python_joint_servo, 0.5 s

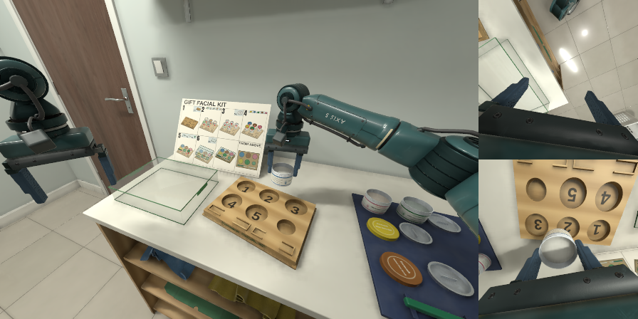R joints 97 23 -81 72 -88 104 -116, 545 -125 125, 0 -1 -100, 25 97 -1, 64. L joints 143 65 -125 105 -67 99 -115, 399 350 174, 0 0 -100, -50 87 0, 110. Torso joints 248. Base. Camera 120 1 402, 87 1 -49, 1 -100 0
right.servo_j([1.695, 0.406, -1.410, 1.255, -1.530, 1.808, -2.025])
right.gripper.move(0.064)
left.servo_j([2.490, 1.141, -2.185, 1.837, -1.174, 1.721, -2.007])
left.gripper.move(0.110)
torso.move(0.248)
base.move(0.000, 0.000, 0.000)

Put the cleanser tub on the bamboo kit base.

right.servo_j([1.707, -0.007, -1.443, 0.726, -1.576, 1.755, -2.231])
right.gripper.move(0.057)
left.servo_j([2.489, 1.140, -2.185, 1.836, -1.174, 1.721, -2.008])
